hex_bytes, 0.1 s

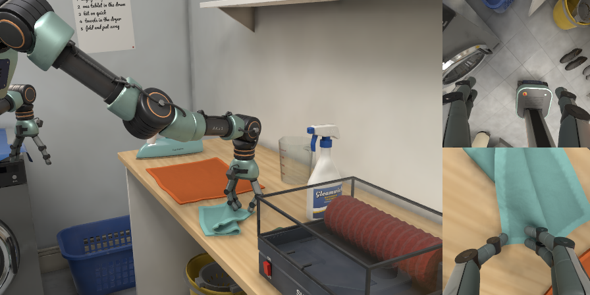R 49 527 1277, -3 100 1, -85 -3 52, 26, tips 0 -22 146, 12 21 147, -12 21 147. L -695 464 1613, 0 100 0, 94 0 -34, 126, tips 0 75 145, 12 -74 147, -12 -74 147. Camera 1352, -1 26 96, 100 3 0

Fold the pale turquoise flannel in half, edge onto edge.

80C7FE83A8127ED80FCAA800800800800800800800800800800800800800800800000800800800800800800800800800
